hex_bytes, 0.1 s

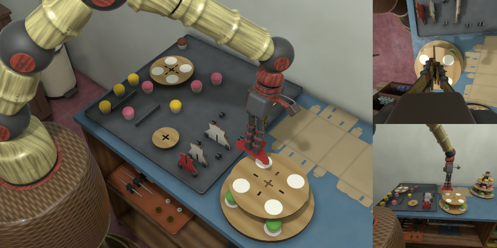R 122 902 735, -14 98 -14, 65 20 73, 4. Base. Camera 1899, -5 74 67, 100 7 0

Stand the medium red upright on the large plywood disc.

70F7F07FF84B7F481EFFF800800800
